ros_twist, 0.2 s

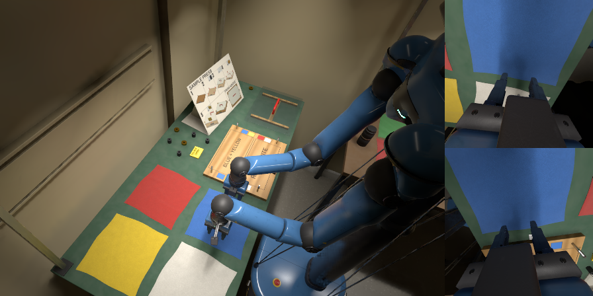R 455 97 53, 0 0 -100, 100 2 0, 48. L 452 276 51, 0 0 -100, -100 -2 0, 48. Base. Camera 345 702 1069, 20 -63 -75, -91 -40 9

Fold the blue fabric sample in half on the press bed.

right_twist: {linear: {x: 0.002, y: -0.004, z: -0.039}, angular: {x: 0.00, y: 0.00, z: 0.00}}
right_gripper: {position: 0.048}
left_twist: {linear: {x: 0.000, y: -0.002, z: -0.040}, angular: {x: 0.00, y: 0.00, z: 0.00}}
left_gripper: {position: 0.048}
cmd_vel: {linear: {x: 0.000, y: 0.000}, angular: {z: 0.00}}
